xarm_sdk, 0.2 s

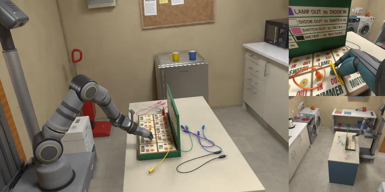R 454 320 71, 36 56 -75, 76 -64 -11, 2, tips 11 28 106, 13 47 106, 6 38 53. Base. Camera 461 -809 756, -2 93 -37, 100 -2 -9
arm.set_servo_cartesian([453.9, 319.5, 71.0, -171.4, -41.0, 44.6])
arm.set_gripper_position(21)
arm.move_thumb(11.1, 27.7, 105.8)
arm.move_index(13.3, 46.8, 106.4)
arm.move_middle(5.8, 37.7, 53.0)
base.move(0.0, 0.0, 0.0)

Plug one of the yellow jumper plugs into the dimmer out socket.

arm.set_servo_cartesian([454.1, 319.4, 74.5, -171.3, -40.8, 44.5])
arm.set_gripper_position(4)
arm.move_thumb(14.2, 50.9, 97.7)
arm.move_index(17.5, 25.2, 97.7)
arm.move_middle(5.8, 37.7, 52.3)
base.move(0.0, 0.1, 0.0)
